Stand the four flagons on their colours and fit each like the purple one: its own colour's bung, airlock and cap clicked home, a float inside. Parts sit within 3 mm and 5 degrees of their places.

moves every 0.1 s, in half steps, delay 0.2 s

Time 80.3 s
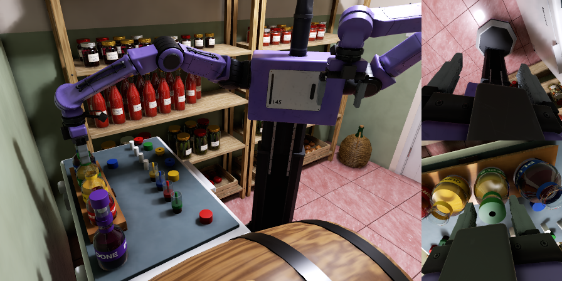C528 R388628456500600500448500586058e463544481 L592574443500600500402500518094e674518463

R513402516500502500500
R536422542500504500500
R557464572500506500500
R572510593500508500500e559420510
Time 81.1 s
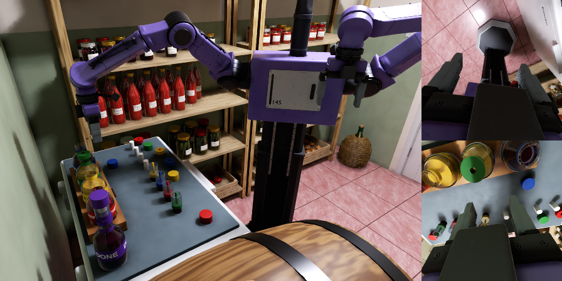C528 R402617473499600499453500588058e476523485 L592574443500600500402500518094e674518463

R574564593500506498500
R574564593500508500500
R572562593500508500500
R572562593e493490527
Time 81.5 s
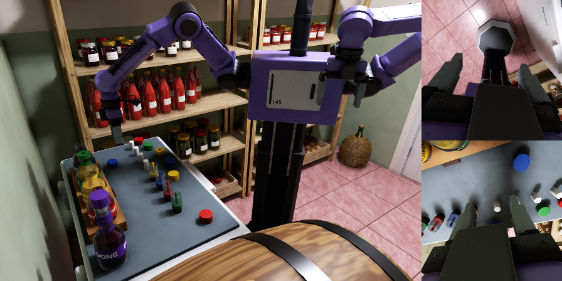C528 R413626487500600500456500590058e479519489 L592574443500600500402500518094e674518463

R572562593502506498500
R572564593502506498500
R574564593500508498500
R572564591500508500500
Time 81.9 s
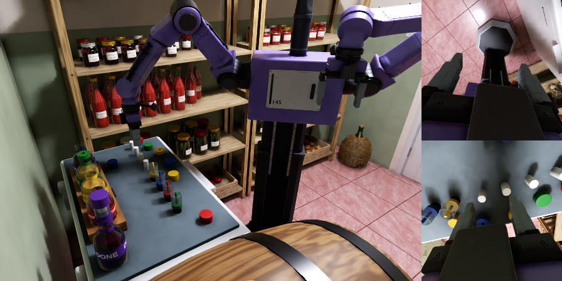C528 R425637503500600500459500591058e477517495 L592574443500600500402500518094e674518463

R569564586500508500500
R555562570
R539556547
R518538523
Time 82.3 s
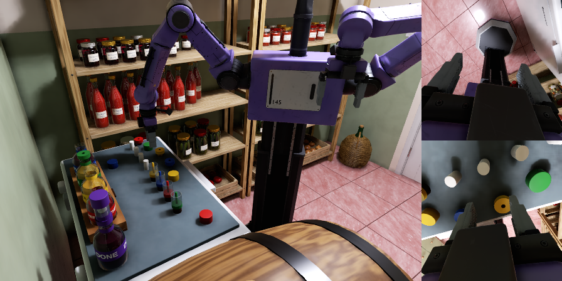C528 R438649519500600499464501593058e471518507 L592574444500600500402500518094e674518463

hold
R502504502
hold
hold
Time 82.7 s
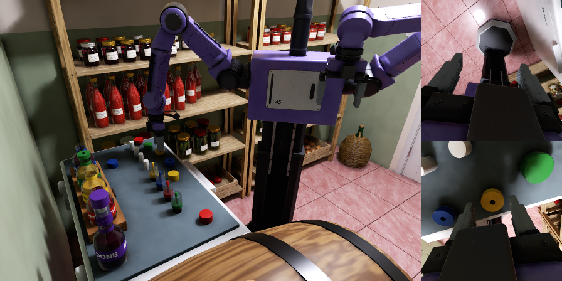C528 R440654522500600500464500593058e467520511 L592574443500600500402500518094e674518463

hold
hold
hold
R498498500
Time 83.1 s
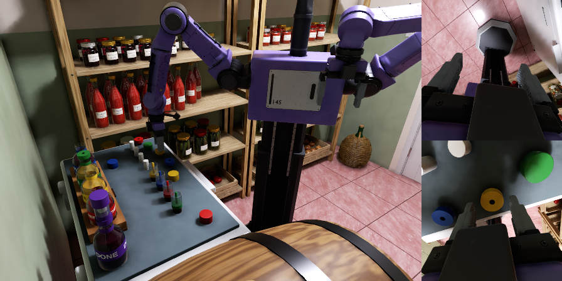C528 R441654522500600500464500593058e467520511 L592574443500600500402500518094e674518463

hold
hold
hold
hold
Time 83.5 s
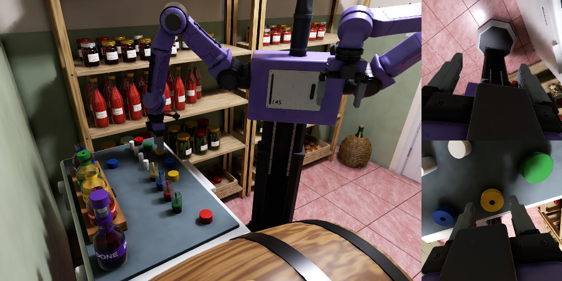C528 R440654522500600500464500593058e467520511 L592574443500600500402500518094e674518463

R502516500
R502532500
R502546500
R500546500500500500492
R498536500
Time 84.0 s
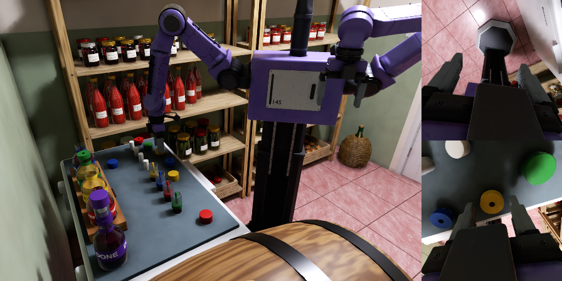C528 R441658523500600500464500593058e464523513 L592574443500600500402500518094e674518463

R500522500
hold
hold
hold
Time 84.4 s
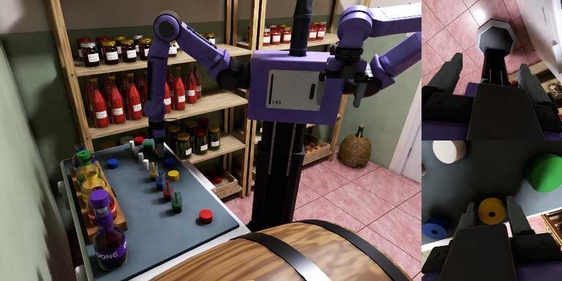C528 R440663523500600500464500593050e461527514 L592574443500600500402500518094e674518463

R500500500500500500470
hold
hold
hold
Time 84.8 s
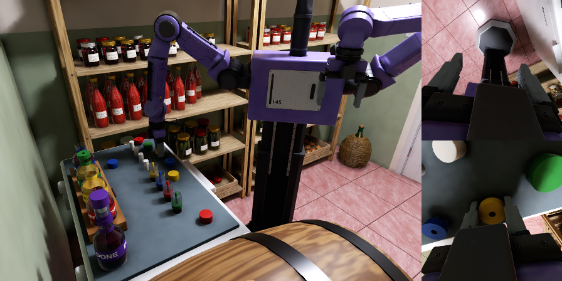C528 R441663523500600500464500593040e461527514 L592574443500600500402500518094e674518463

R500496500
R500478500
R497456493
R487432471
R477422443500498500500
R463426415500496500500
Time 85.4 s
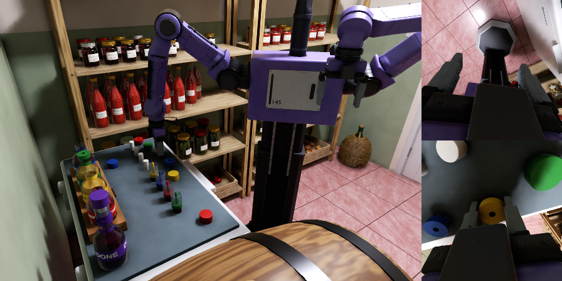C528 R440659522500600500464500593040e465522511 L592574443500600500402500518094e674518463

R455438395500494500500e556484406
R450448386500492500500
R448452386
R448452386498492500500
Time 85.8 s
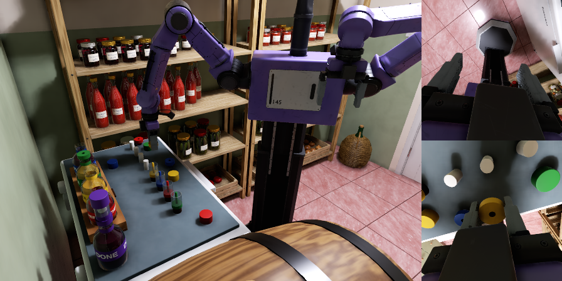C528 R433645506500600501461499592040e475518496 L592574443500600500402500518094e674518463

R450450386498494500500
R450450386498492500500
R450450386500494500500
R448452386500494500500
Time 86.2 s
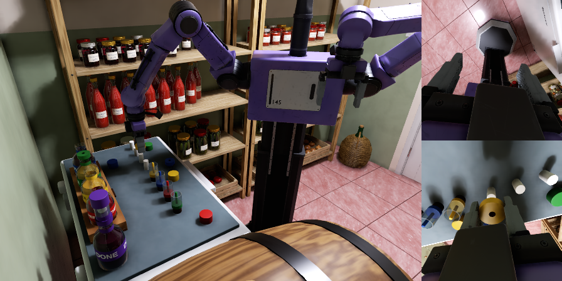C528 R425638489500600500458500591040e480520486 L592574443500600500402500518094e674518463

R448452386500494500500e507526461
R448452386498494500500e500530465
R450450386498492500500
R450450386
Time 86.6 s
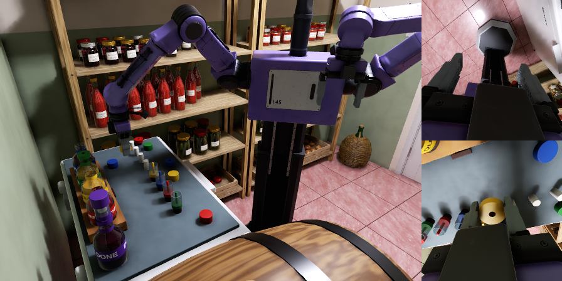C528 R416629467500600501454500589040e482524479 L592574443500600500402500518094e674518463

R448454386500492502500
R446460384500494502500
R448472386500492502500
R459496408
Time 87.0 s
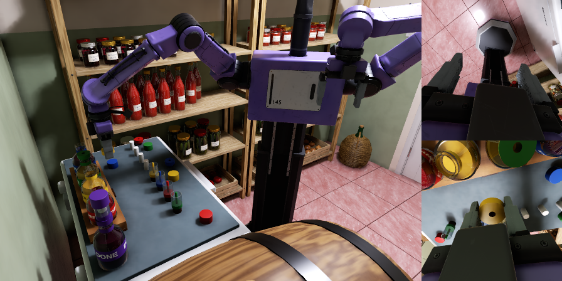C528 R407621448500600501451499587040e478531475 L592574443500600500402500518094e674518463

R472518439
R487524469
hold
hold
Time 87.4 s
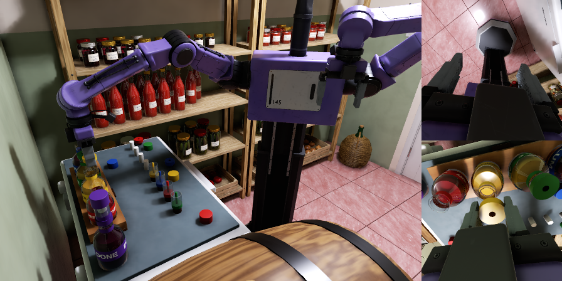C528 R401622435500600501449499586040e472542473 L592574443500600500402500518094e674518463

hold
hold
R500508500
R500518498
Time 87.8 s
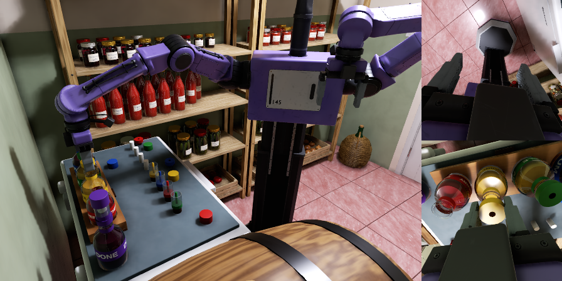C528 R401622435499600500449500586040e472542473 L592574443500600500402500518094e674518463

R500528500
R500532500
R500532500
R500532500
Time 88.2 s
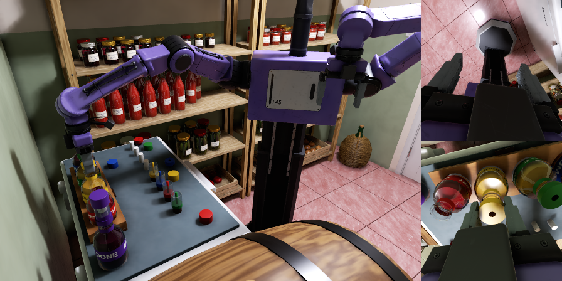C528 R401626435500600500449500586040e471544472 L592574443500600500402500518094e674518463

R500530500
R500538500
hold
hold
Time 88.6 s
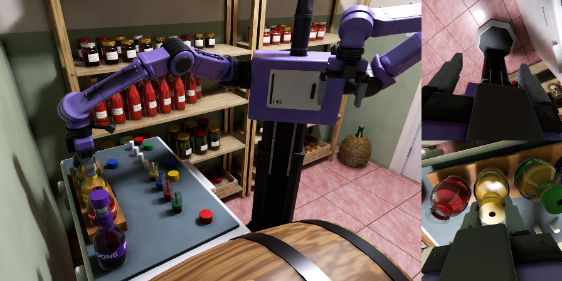C528 R401628435498600499449500586041e471545472 L593574444500600500402500518094e674518463

hold
hold
R498514500
R498498500
R498494500
